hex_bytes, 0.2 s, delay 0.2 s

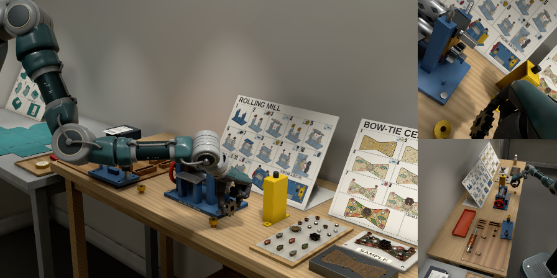R 62 586 1283, 2 100 2, 71 -3 70, 24, tips 15 19 124, 15 72 125, 6 44 64, -10 41 57, -21 41 52. Base. Camera 648, 0 29 96, 100 0 0

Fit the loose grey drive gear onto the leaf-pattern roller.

8F38E275178C7F9804E6C80080080080080080080080A7F4800800800800800800800800800
